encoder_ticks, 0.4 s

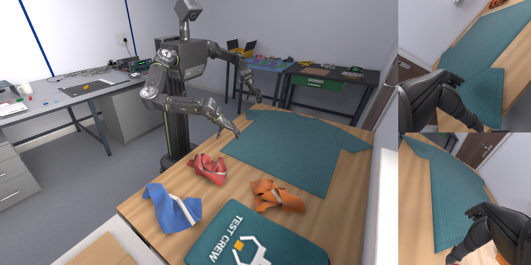R joints 48 54 -53 89 80 -55 -23, 562 -259 872, 0 0 -100, 70 71 0, 81, tips 13 -10 103, 18 89 104, 3 90 105, -11 90 102, -24 88 86. L joints 35 67 -56 126 36 -61 52, 455 237 872, 0 0 -100, -98 17 0, 81, tips 13 10 103, 18 -89 104, 3 -90 105, -11 -90 102, -24 -88 86. Torso joints 725. Base. Camera 975 -952 1412, -55 63 -54, 77 64 -3
2589,2664,1440,3057,2960,1427,1791,81,13,-10,103,18,89,104,3,90,105,-11,90,102,-24,88,86,2446,2812,1414,3480,2457,1356,2635,81,13,10,103,18,-89,104,3,-90,105,-11,-90,102,-24,-88,86,725,0,0,2048

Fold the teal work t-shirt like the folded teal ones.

2581,2659,1438,3048,2958,1437,1783,81,13,-5,105,18,86,105,3,88,106,-11,86,102,-24,85,87,2435,2807,1409,3472,2441,1365,2638,81,13,5,105,18,-86,105,3,-88,106,-11,-86,102,-24,-85,87,725,0,0,2048
